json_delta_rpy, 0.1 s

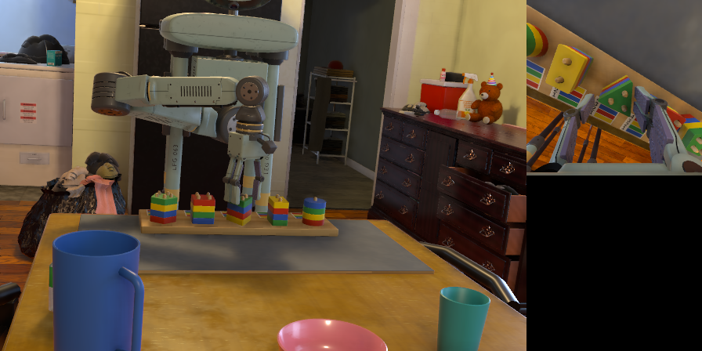R 548 8 93, 0 0 -100, 54 -84 0, 64. Base. Camera 2036 -239 451, -96 19 -20, 17 98 8

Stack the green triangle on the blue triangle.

{"arm": {"position": {"x": 0.1, "y": -0.1, "z": 17.4}}}
